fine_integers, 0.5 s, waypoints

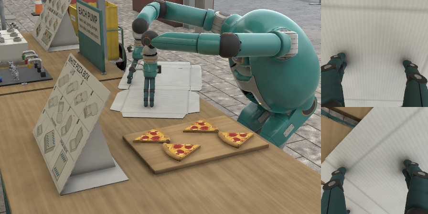R 570 -169 17, 1 0 -100, -91 -41 -1, 126, tips 0 -76 145, 12 74 146, -12 74 146. L 636 90 16, 0 0 -100, -51 -86 -1, 126, tips 0 76 145, 12 -74 147, -12 -74 147. Base. Camera 1320 1634 647, -40 -84 -37, -90 43 0
57021,-16857,1680,-26352,17088,-129,12610,0,-7579,14530,1152,7392,14640,-1151,7432,14637,63576,9040,1630,-30264,8220,-25,12610,0,7587,14496,1151,-7398,14651,-1152,-7391,14676,0,0,0

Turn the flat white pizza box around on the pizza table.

56886,-17479,1203,-24498,19502,-67,12610,0,-7452,14580,1151,7221,14721,-1152,7176,14792,68229,6588,1103,-29391,11138,-31,11737,0,7287,14646,1151,-7215,14720,-1152,-7004,14772,1,0,1
